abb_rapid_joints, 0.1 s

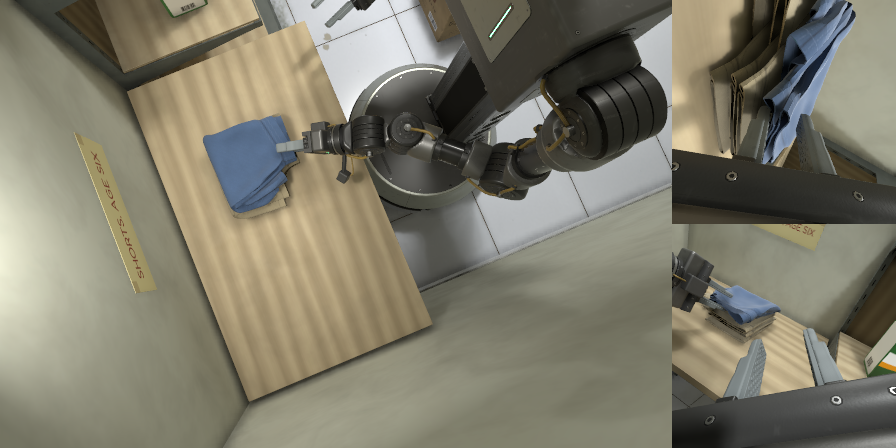R joints -46 4 9 118 -26 18 146, 289 -219 158, 93 36 -3, 31 -76 57, 40. L joints -2 5 -46 94 25 -24 -79, 488 6 74, 85 -33 -40, 42 -1 91, 28. Torso joints 890. Base. Camera 485 290 1226, -3 -6 -100, -92 40 0
T_ROB_R: MoveAbsJ [-46.4,3.7,9.1,117.7,-26.0,18.2,146.0], vmax, fine, tool0;
T_ROB_R: g_MoveTo 40.4;
T_ROB_L: MoveAbsJ [-1.9,5.0,-46.4,93.6,24.5,-23.5,-79.3], vmax, fine, tool0;
T_ROB_L: g_MoveTo 28.4;
Set_torso [889.6];
Set_base [0.0,0.0,0.0];

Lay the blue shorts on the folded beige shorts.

T_ROB_L: MoveAbsJ [-2.6,5.4,-46.6,94.4,24.8,-23.3,-79.5], vmax, fine, tool0;
Set_base [-0.2,0.0,0.0];
